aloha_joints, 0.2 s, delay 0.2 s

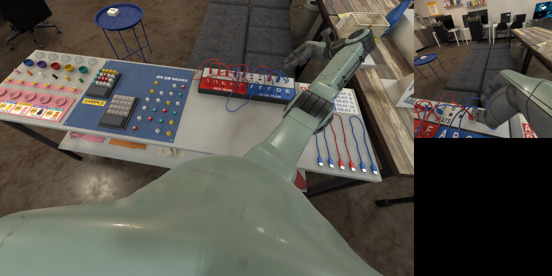R joints 29 67 35 43 -85 -8, 826 -201 144, -7 63 -77, 99 -5 -13, 14, tips 20 35 149, 20 82 150, 8 54 92, -13 48 81. Torso joints 435. Base. Camera 93 14 666, 45 11 -88, 23 -97 0
[0.507, 1.166, 0.606, 0.746, -1.475, -0.141, 0.12, 0.020, 0.035, 0.149, 0.020, 0.082, 0.150, 0.008, 0.054, 0.092, -0.013, 0.048, 0.081, 0.435, 0.000, 0.000, 0.000]

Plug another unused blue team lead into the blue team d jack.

[0.521, 1.243, 0.533, 0.749, -1.486, -0.150, 0.09, 0.020, 0.035, 0.149, 0.021, 0.077, 0.150, 0.008, 0.053, 0.090, -0.013, 0.048, 0.080, 0.435, 0.000, 0.000, 0.000]
